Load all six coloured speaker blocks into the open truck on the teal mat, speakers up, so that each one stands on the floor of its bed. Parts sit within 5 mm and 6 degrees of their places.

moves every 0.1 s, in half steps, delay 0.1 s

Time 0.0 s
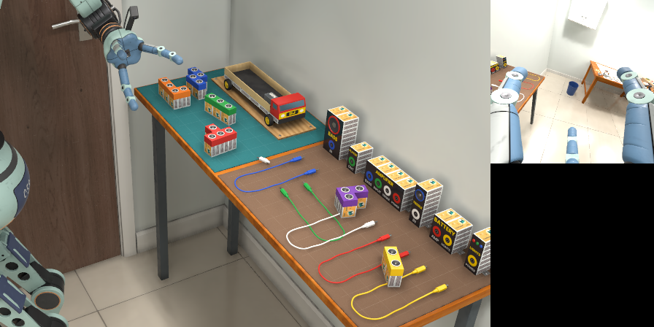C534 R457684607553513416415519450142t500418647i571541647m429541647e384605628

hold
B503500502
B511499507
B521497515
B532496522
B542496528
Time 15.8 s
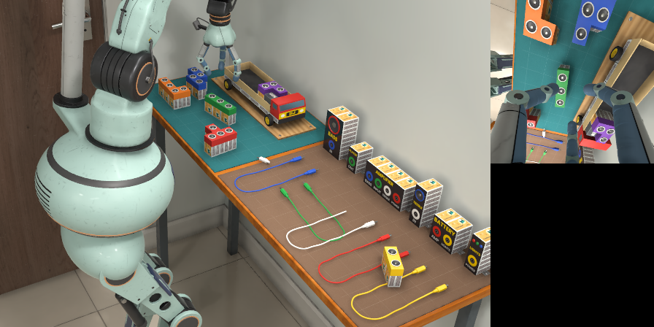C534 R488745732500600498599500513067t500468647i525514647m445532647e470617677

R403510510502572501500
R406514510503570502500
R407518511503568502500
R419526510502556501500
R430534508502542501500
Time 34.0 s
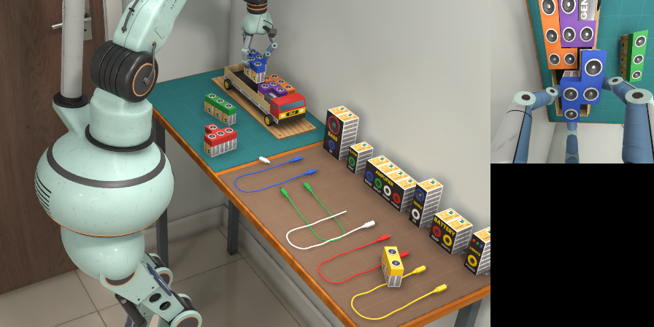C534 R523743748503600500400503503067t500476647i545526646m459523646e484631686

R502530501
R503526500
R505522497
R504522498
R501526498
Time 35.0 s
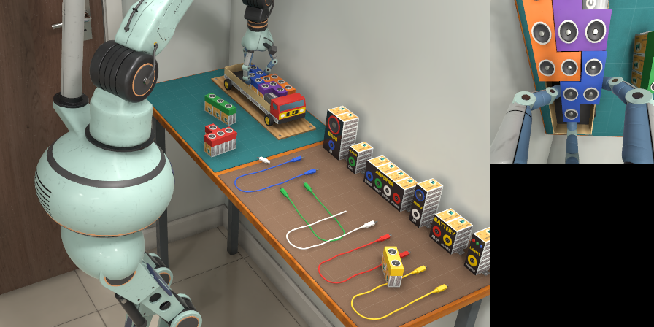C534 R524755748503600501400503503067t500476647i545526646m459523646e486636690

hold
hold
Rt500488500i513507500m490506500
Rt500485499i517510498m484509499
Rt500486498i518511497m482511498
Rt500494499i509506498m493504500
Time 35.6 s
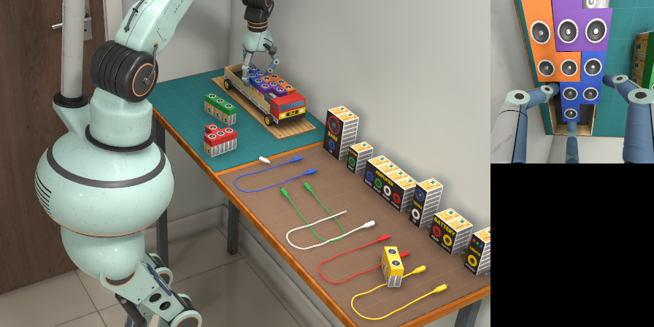C534 R524755748503600501400503502099t500462646i561535645m444532645e486637690

Rt500504501i497499501m503498501
Rt500507501i493496502m508496502
Rt500507501i493495502
Rt500504500i495497501
Rm502499500
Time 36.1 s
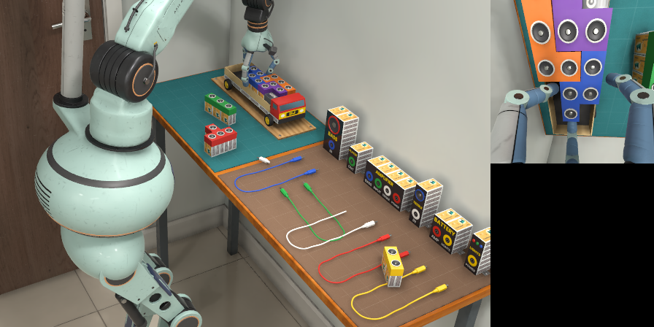C534 R524755748503600501400503502084t500469647i554531647m450529647e486637690

hold
hold
R500480500
R497458498
R478448485500504500500
R457450471499510502500
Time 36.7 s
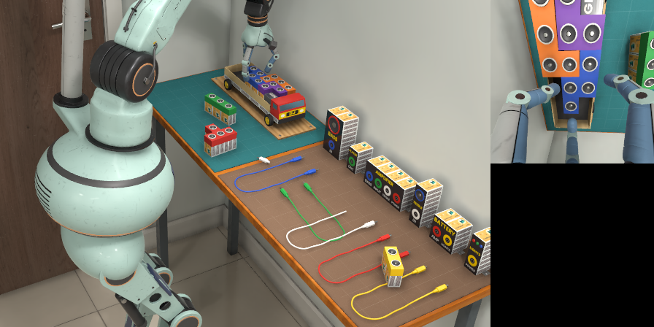C534 R521747746503600501400503505083t500469647i553531647m451528647e484632687

R431472456500518503500
R412498444500524503500
R407516440499524504500
R416526444499524504500
R432536457499520504500
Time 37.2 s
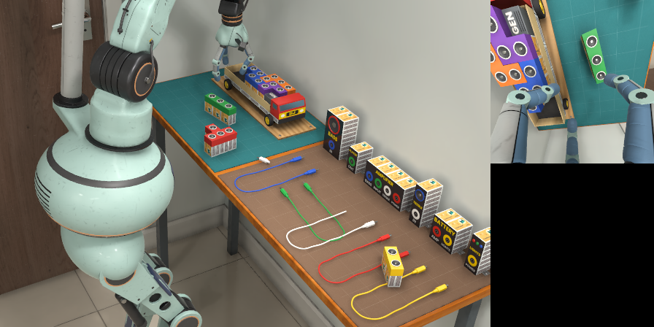C534 R499748731501600500403501526083t500469647i553531647m451528647e474620678

R451540469500514503500
R475538483
R491530493499502502500
R498516499
hold
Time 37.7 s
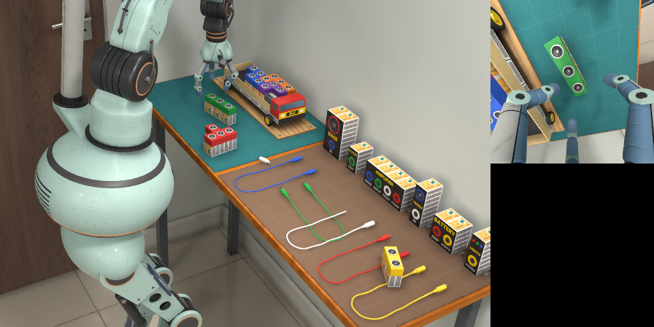C534 R493756728500600500405500530083t500469647i553531647m451528647e474621680

hold
hold
Rt500497500i483490500m516491500
hold
Ri485491500m515491500
Rm510494500
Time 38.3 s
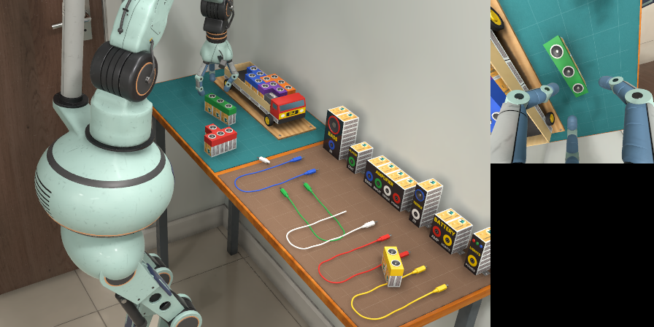C534 R493756728500600500405500530063t500467647i539522647m465520647e474621681

hold
hold
hold
hold
hold
R502506501500502500500
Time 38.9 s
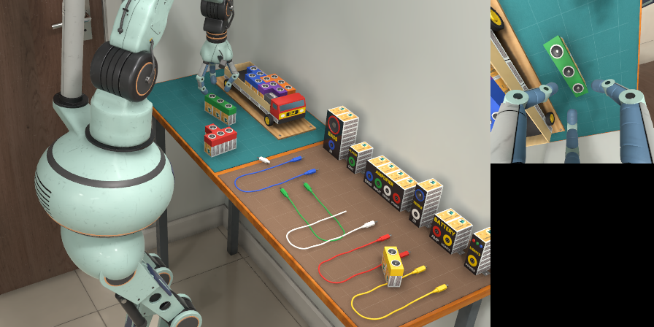C534 R493756728500600500405500530057t500467647i536521647m471517647e474621681

R502512501500504500500
R502520501500504500500
R501526498500504500500
R501530498
R500532500
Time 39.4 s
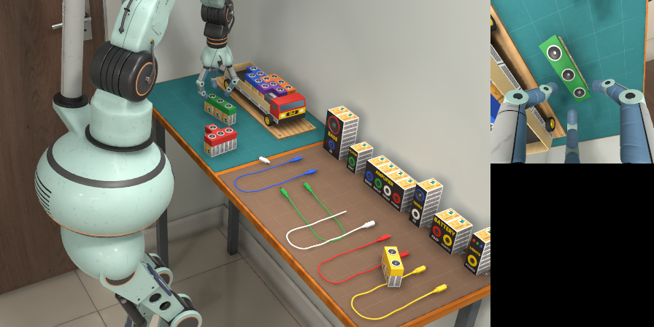C534 R494762728500600500406500533057t500467647i536521647m471517647e476625684

R502526501
R500520500
R500510500
hold
R500500500
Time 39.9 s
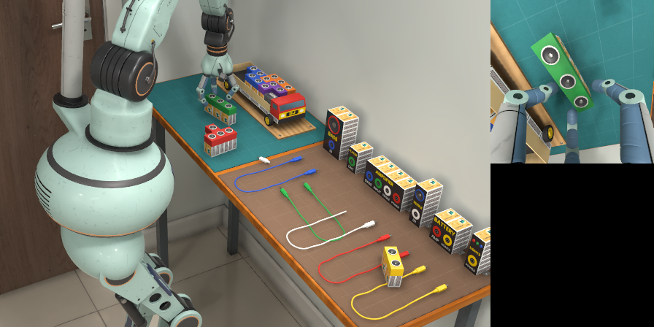C534 R494766728500600500406500533056t500467647i536521647m471517647e477627686

hold
Rt500511500i491495500m509495500
Rt500514500i488493500m510494500
Ri488493500m511494500
hold
Ri495497499
Rt500503499i493496498m505497499
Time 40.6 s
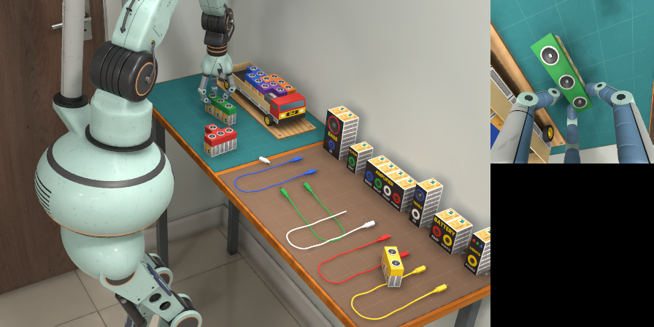C534 R494766728500600500406500533032t500479647i526515648m481510647e477627686

Rt500505499i490494497m507497498
Rt500506498i488493496m508497497
Rt500506497i486492494m509498496
Rt500506497i485491494m509499496
Rt500506496i484490493m508501496
hold
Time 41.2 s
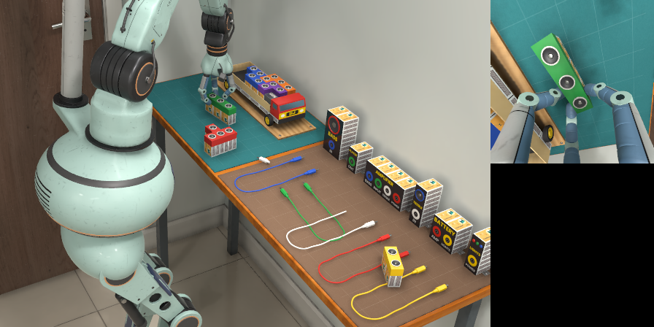C534 R494766728500600500406500533028t500481646i525515647m484508646e477627686

hold
R500476500
R500446500500502500500
R503418505500504500500
R512402514500504500500
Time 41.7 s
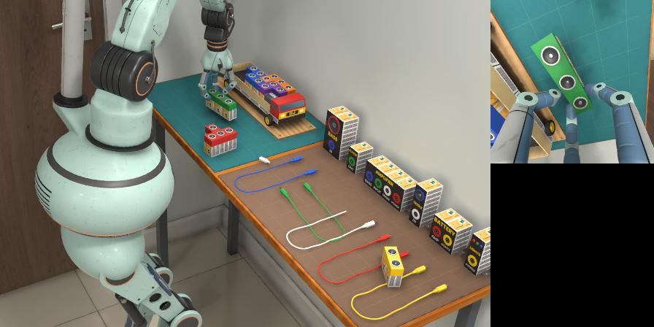C534 R494755729500600500406500534027t500482645i525515647m484508645e474621681

R530400533499506502500
R548410556499510502500
R565436576499510502500
R576462591499510502500
R581486594500510500500
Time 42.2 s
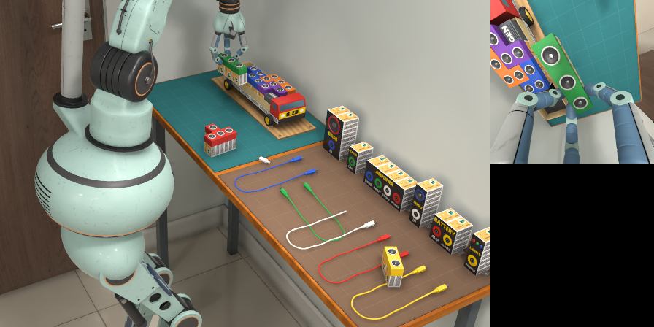C534 R506735743499600500409499541027t500482645i525515647m484508645e476622681

R581500592500510500500
R571508581500508500500
R558514569
R537518544501502498500
R520520523
